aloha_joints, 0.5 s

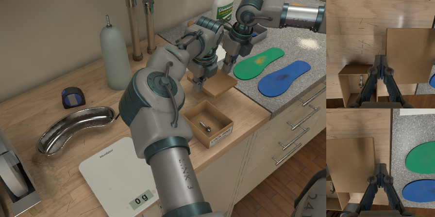R joints 104 37 -102 78 -81 76 -151, 620 -220 76, 15 11 -98, 17 -98 -8, 0. L joints 108 -6 -112 57 108 -72 68, 596 -91 75, 18 -4 -98, 15 -99 7, 0. Torso joints 342. Base. Camera 43 301 679, 62 -30 -72, -47 -88 -4
[1.888, -0.098, -1.956, 1.001, 1.888, -1.254, 1.190, 0.00, 1.808, 0.652, -1.778, 1.354, -1.416, 1.326, -2.628, 0.00, 0.342, 0.000, 0.000, 0.000]

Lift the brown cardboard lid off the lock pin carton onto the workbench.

[1.824, -0.113, -2.015, 1.000, 1.876, -1.156, 1.197, 0.00, 1.732, 0.650, -1.798, 1.358, -1.459, 1.239, -2.620, 0.00, 0.341, 0.000, 0.000, 0.000]
